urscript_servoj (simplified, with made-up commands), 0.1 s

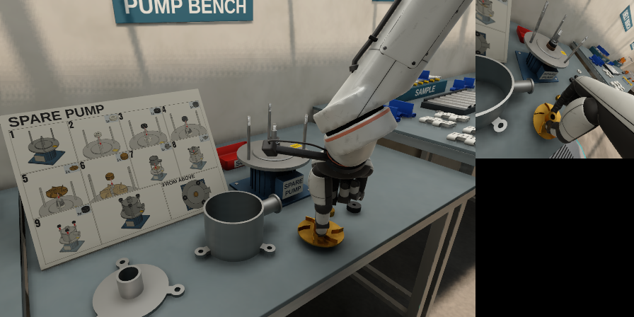R joints -46 28 123 -62 63 128, 440 199 47, 0 -2 -100, 45 -89 1, 9, tips 22 45 176, 22 87 178, 10 63 89, -14 60 80, -31 59 72. Torso joints 542. Base. Camera 215 708 426, 61 -68 -41, -75 -66 -1
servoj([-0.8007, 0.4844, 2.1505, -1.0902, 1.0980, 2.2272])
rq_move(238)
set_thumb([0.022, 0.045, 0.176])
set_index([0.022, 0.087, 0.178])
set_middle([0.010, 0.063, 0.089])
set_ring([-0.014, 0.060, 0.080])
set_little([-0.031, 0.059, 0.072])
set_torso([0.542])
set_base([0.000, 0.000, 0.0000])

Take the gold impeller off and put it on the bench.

servoj([-0.7993, 0.5207, 2.1480, -1.0999, 1.0636, 2.2705])
rq_move(255)
set_thumb([0.023, 0.065, 0.170])
set_index([0.025, 0.066, 0.171])
set_middle([0.009, 0.063, 0.089])
set_ring([-0.014, 0.060, 0.079])
set_little([-0.030, 0.059, 0.073])
